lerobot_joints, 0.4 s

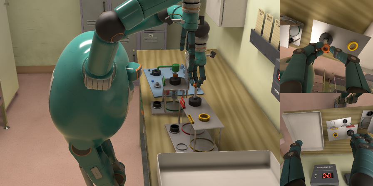R joints 4 139 33 86 139 -108 -67, 342 -352 450, 0 0 -100, 0 100 0, 126, tips 0 -75 146, 12 74 147, -12 74 147. L joints 128 15 -85 66 -62 87 5, 421 -146 246, 0 0 -100, 33 -95 0, 15, tips 0 16 145, 12 -16 147, -12 -15 147. Torso joints 470. Base. Camera 128 -1537 868, 3 90 -43, 100 -4 0
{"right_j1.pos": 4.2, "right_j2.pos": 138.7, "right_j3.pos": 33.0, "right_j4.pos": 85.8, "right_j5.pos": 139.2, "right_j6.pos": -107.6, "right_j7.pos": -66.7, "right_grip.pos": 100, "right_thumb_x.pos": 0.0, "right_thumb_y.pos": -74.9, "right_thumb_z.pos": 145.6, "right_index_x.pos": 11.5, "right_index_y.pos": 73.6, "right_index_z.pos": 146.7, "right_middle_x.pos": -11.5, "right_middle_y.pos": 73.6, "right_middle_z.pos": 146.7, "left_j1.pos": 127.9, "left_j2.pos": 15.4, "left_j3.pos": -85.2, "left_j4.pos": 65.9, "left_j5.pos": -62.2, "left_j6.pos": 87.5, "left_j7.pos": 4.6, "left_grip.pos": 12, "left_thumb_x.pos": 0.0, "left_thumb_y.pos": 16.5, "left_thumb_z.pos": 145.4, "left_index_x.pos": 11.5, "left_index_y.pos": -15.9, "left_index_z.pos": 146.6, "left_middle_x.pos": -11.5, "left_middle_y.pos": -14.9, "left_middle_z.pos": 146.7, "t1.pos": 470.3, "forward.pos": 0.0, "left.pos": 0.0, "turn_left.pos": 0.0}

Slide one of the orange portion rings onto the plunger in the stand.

{"right_j1.pos": 4.2, "right_j2.pos": 138.7, "right_j3.pos": 33.0, "right_j4.pos": 85.9, "right_j5.pos": 139.2, "right_j6.pos": -107.6, "right_j7.pos": -66.7, "right_grip.pos": 100, "right_thumb_x.pos": 0.0, "right_thumb_y.pos": -74.9, "right_thumb_z.pos": 145.6, "right_index_x.pos": 11.5, "right_index_y.pos": 73.6, "right_index_z.pos": 146.8, "right_middle_x.pos": -11.5, "right_middle_y.pos": 73.6, "right_middle_z.pos": 146.8, "left_j1.pos": 127.1, "left_j2.pos": 15.4, "left_j3.pos": -85.7, "left_j4.pos": 66.8, "left_j5.pos": -62.9, "left_j6.pos": 86.4, "left_j7.pos": 5.0, "left_grip.pos": 0, "left_thumb_x.pos": 0.0, "left_thumb_y.pos": 11.9, "left_thumb_z.pos": 143.8, "left_index_x.pos": 11.5, "left_index_y.pos": -12.6, "left_index_z.pos": 145.7, "left_middle_x.pos": -11.5, "left_middle_y.pos": -10.4, "left_middle_z.pos": 145.9, "t1.pos": 470.3, "forward.pos": 0.0, "left.pos": 0.0, "turn_left.pos": 0.0}
